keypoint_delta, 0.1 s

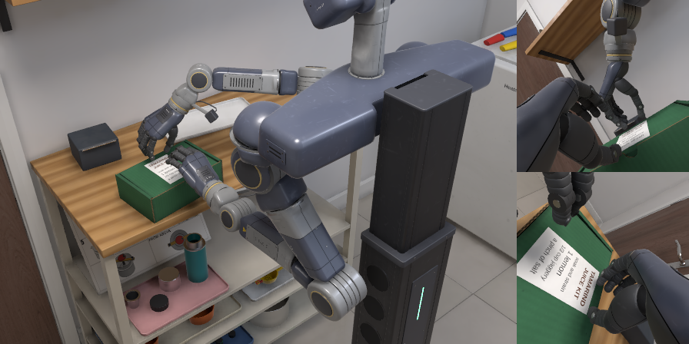R -288 889 1359, -22 95 22, -76 -2 -65, 32, tips 16 24 125, 21 73 126, 4 70 125, -12 70 122, -27 72 110. L -206 867 1250, -58 47 67, 29 88 -36, 49, tips 16 -11 124, 21 -75 125, 4 -76 126, -12 -75 122, -27 -78 109. Base. Camera 994, -1 58 82, 100 2 0

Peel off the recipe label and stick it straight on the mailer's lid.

R512503486497499496504499502t500500500i500498499m500500500r500500500l500500500 L509475469512535486488465514t500520500i500475500m500477501r500477501l500478496 B500500500
